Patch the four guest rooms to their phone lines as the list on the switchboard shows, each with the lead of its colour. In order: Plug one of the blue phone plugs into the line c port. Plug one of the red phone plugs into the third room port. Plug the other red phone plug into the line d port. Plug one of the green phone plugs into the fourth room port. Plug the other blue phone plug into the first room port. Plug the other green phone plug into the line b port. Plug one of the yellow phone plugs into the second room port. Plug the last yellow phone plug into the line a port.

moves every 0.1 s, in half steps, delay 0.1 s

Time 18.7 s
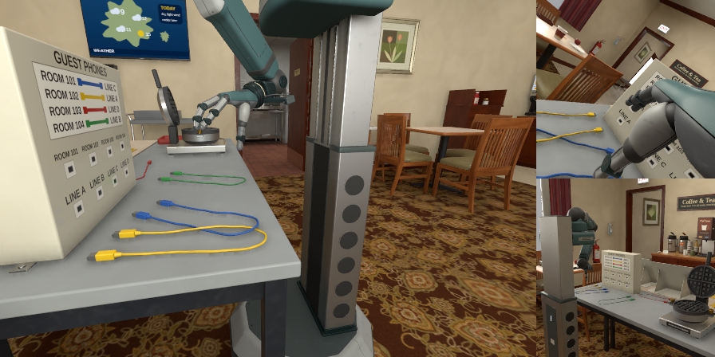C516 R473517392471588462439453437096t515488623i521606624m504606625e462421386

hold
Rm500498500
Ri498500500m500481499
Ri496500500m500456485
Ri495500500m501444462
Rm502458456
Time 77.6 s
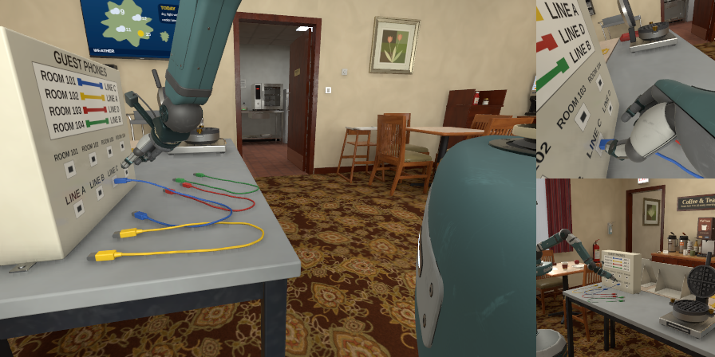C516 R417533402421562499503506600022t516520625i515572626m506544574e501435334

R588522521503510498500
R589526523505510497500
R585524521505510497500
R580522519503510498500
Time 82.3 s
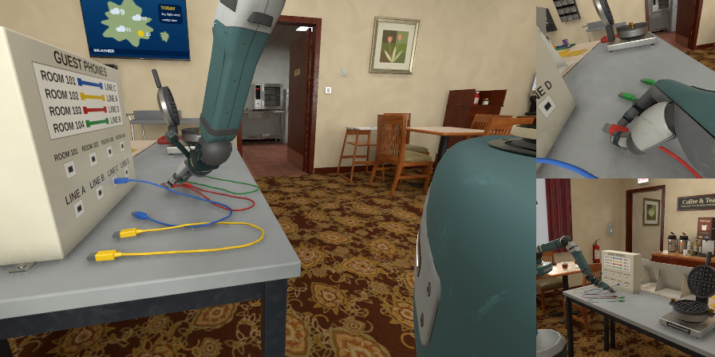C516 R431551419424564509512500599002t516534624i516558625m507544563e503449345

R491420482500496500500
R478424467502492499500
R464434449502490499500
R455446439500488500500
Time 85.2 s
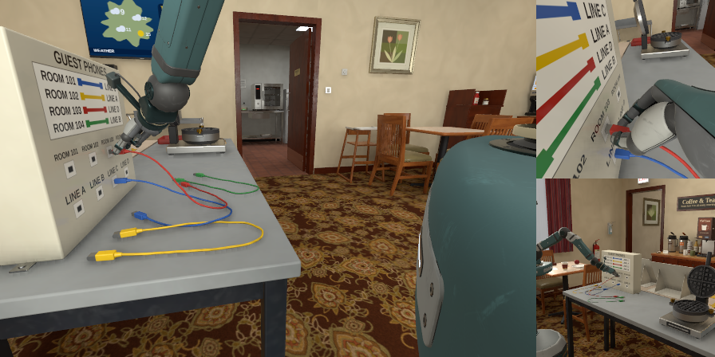C516 R409526401424565495496503600002t515534624i516557625m507545563e500434331

R495500503494506506500t505524490i504477489
Ri501476489
Rt507523491
hold
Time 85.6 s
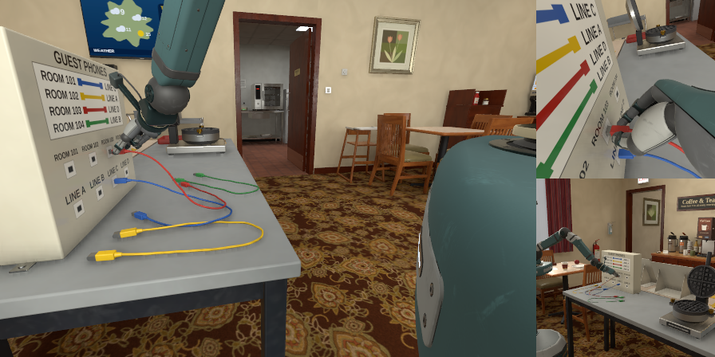C516 R408526401421562496500507600001t514535623i517557625m507545563e500434331

hold
R493500500501500502500t507527488i504472486
R489500498501498502500t508533484i506467481
R483500497t508534483i506466480
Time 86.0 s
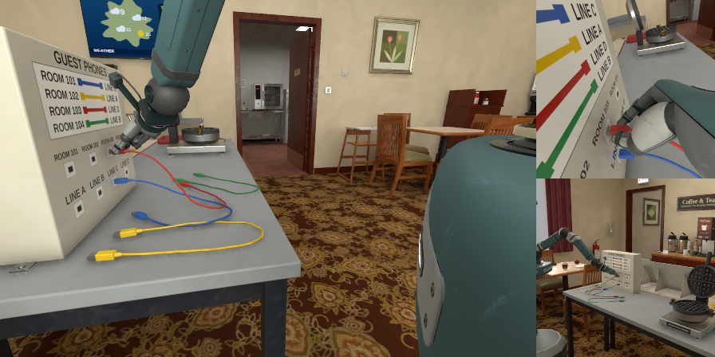C516 R408526401421561496500507600001t514535623i517557625m507545563e499434331

R481500496500498500500t509534483
R478502495500498500500
R474502493
R478502493500498500500
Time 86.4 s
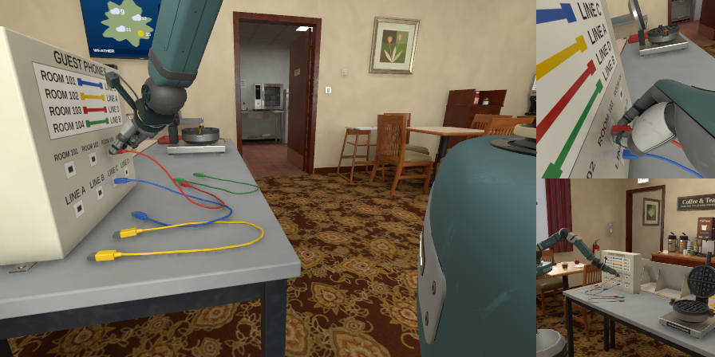C516 R406526401421561495499507600000t513536623i516558625m507545563e499435331

Rt507532484i507464479
hold
R484502494
R487504494t509529486i507465481
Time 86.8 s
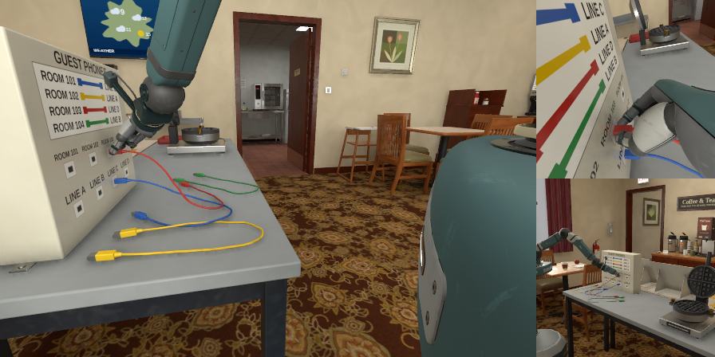C516 R406526401421562495499507600000t510538622i516559626m507545563e498435331

R493504497t509526488i506467483
R500504500501500502500t506519493i504475489
R500504500t502507498i502491497
R500504500500500500500t499499500i500501500
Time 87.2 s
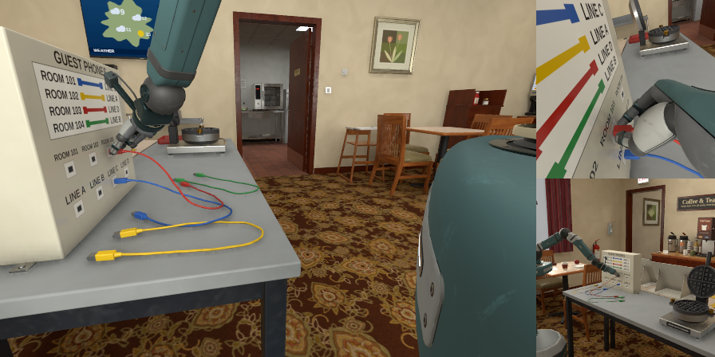C516 R406526401421561495499506600000t510538622i516559626m507545563e499435331

Rt499497500i499503500
R498504501t499495500i499504500
Rt502492501i499505499m500498503
Rt504494501m500499504
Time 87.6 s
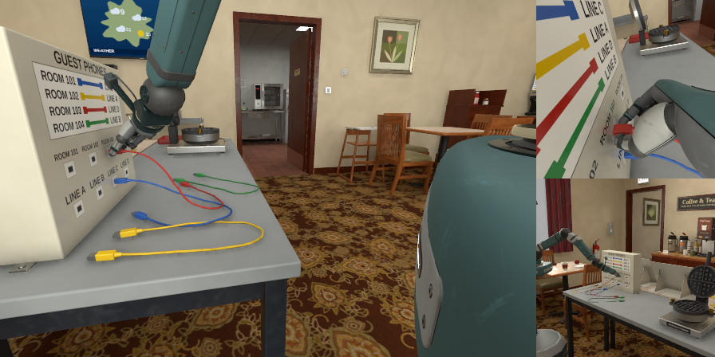C516 R406526401421561495499506600005t509534622i516563626m507545563e498435331

Rt504496502m500499508
Rt503498501
R499498498t503499501i500499500m500500503
Rt503499501i500499500m500500502
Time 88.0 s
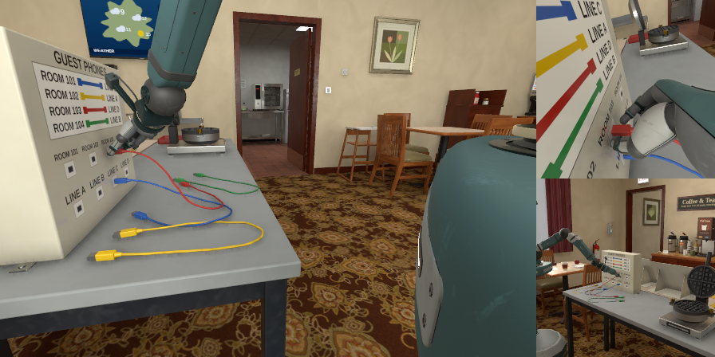C516 R406526401421561495499506600011t513529624i515567625m507543571e499435331

Rm500500502
Rt504498501
R501496502t505491501i500506500m500500502
R518470502500502500500t505489500
R537446505500504500500t505488500
R556446513500508500500t501495500
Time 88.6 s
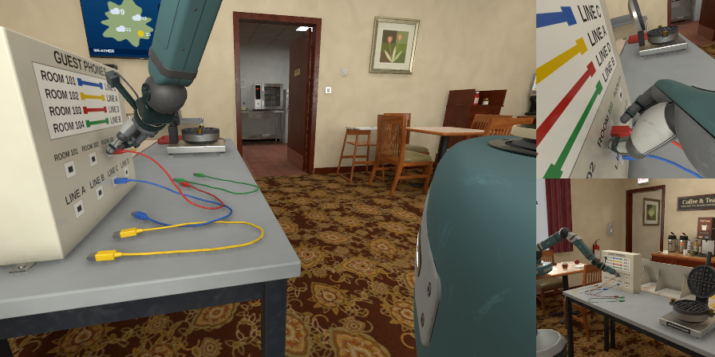C516 R408524401421561496499506600018t516523625i516570625m507543573e500433331

R567468523500510500500t498501500
R572506534502510499500
R575540542503510498500t498503500
R575556544503512498500
